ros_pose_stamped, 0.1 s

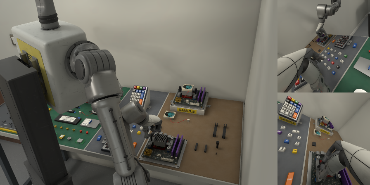R 342 -180 67, 1 1 -100, 100 -2 1, 1, tips 18 38 122, 19 61 124, 7 49 67, -12 46 60. L 378 192 133, 0 0 -100, -14 99 0, 104, tips 9 10 133, 25 -112 135, 7 -113 135, -11 -113 131. Base. Camera -307 -903 880, 54 67 -51, 75 -66 -7
right_pose: {position: {x: 0.3418, y: -0.1798, z: 0.0665}, orientation: {x: 0.713, y: 0.701, z: 0.008, w: 0.001}}
right_gripper: {position: 0.0008}
right_thumb: {thumb_x: 0.0177, thumb_y: 0.0380, thumb_z: 0.1216}
right_index: {index_x: 0.0189, index_y: 0.0611, index_z: 0.1240}
right_middle: {middle_x: 0.0067, middle_y: 0.0489, middle_z: 0.0673}
right_ring: {ring_x: -0.0116, ring_y: 0.0462, ring_z: 0.0601}
left_pose: {position: {x: 0.3778, y: 0.1920, z: 0.1332}, orientation: {x: -0.070, y: 0.998, z: -0.002, w: 0.001}}
left_gripper: {position: 0.1037}
left_thumb: {thumb_x: 0.0088, thumb_y: 0.0099, thumb_z: 0.1331}
left_index: {index_x: 0.0249, index_y: -0.1125, index_z: 0.1348}
left_middle: {middle_x: 0.0065, middle_y: -0.1126, middle_z: 0.1353}
left_ring: {ring_x: -0.0113, ring_y: -0.1132, ring_z: 0.1313}
base: {forward: 0.0000, left: 0.0000, turn_left: 0.000}

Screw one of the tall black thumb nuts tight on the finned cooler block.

right_pose: {position: {x: 0.3395, y: -0.1792, z: 0.0661}, orientation: {x: 0.877, y: 0.481, z: 0.002, w: 0.011}}
right_gripper: {position: 0.0000}
right_thumb: {thumb_x: 0.0186, thumb_y: 0.0505, thumb_z: 0.1175}
right_index: {index_x: 0.0220, index_y: 0.0467, index_z: 0.1165}
right_middle: {middle_x: 0.0067, middle_y: 0.0481, middle_z: 0.0680}
right_ring: {ring_x: -0.0116, ring_y: 0.0463, ring_z: 0.0600}
left_pose: {position: {x: 0.3780, y: 0.1924, z: 0.1330}, orientation: {x: -0.070, y: 0.998, z: -0.002, w: 0.001}}
